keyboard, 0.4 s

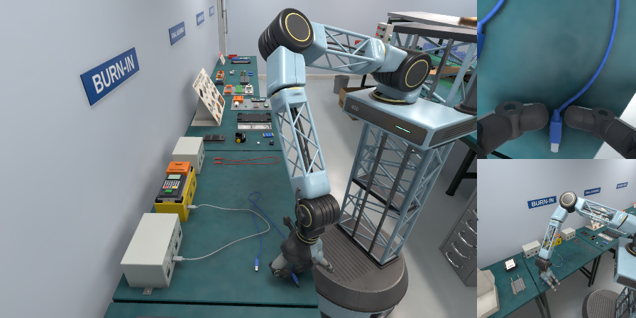R 150 745 495, -13 99 6, 94 11 31, 15, tips 0 -20 158, 30 123 159, 0 18 160, -30 124 157. Base. Camera 756, -1 55 84, 100 2 0

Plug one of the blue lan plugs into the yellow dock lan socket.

> d1 f2 x2 middle 0 -2 0
